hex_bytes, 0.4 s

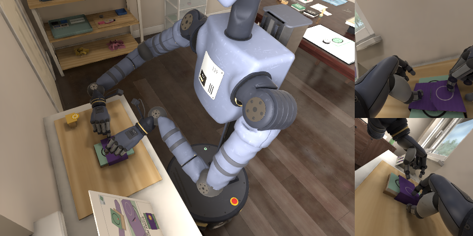R -268 786 558, 18 81 -56, 26 -59 -77, 13, tips 15 27 125, 15 66 125, 7 44 74, -9 41 66, -21 39 60. L -227 747 466, -55 83 -15, 54 48 69, 27, tips 15 -17 124, 15 -74 125, 6 -43 75, -10 -40 67, -21 -39 60. Base. Camera 821, 3 76 65, 100 -3 0

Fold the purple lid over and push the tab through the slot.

80A8047DF800800800DE6800800800800800800800800800800800800800800800800800800800800800BD38017EF804800800800800800800800800800800800800800800800
